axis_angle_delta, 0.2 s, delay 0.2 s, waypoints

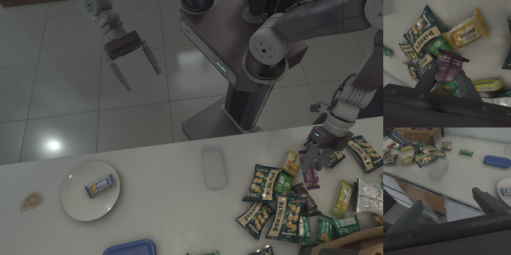R 400 -20 230, -1 81 -58, 98 11 14, 110. L 111 514 122, 46 31 -83, -86 39 -33, 45. Camera 521 486 878, -21 -37 -91, -82 57 -4

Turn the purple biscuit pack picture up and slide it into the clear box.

right position: -2.3 8.5 0.4; rotation: 0.15 -0.53 0.83 15.0; gripper: 6.4
left position: 3.3 -3.4 1.9; rotation: -0.84 -0.51 0.19 24.6; gripper: 4.3
